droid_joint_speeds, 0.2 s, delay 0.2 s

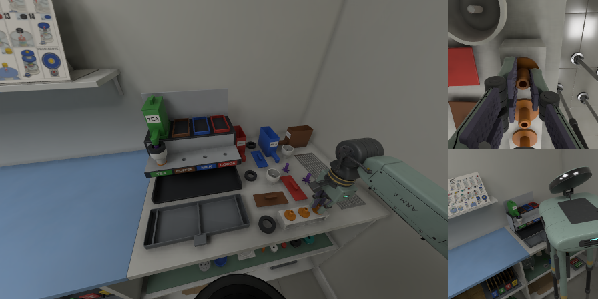R joints 90 98 -82 114 -79 94 -89, 602 -239 65, 0 0 -100, -92 -40 0, 13. Torso joints 605. Base. Head 13 38. Camera 240 20 547, 77 18 -62, 23 -97 0

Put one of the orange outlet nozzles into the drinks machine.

[-0.06, 0.20, 0.27, -0.13, 0.28, 0.20, 0.02, 0.93, 0.000, 0.000, 0.000, 0.00, 0.00, 0.00]
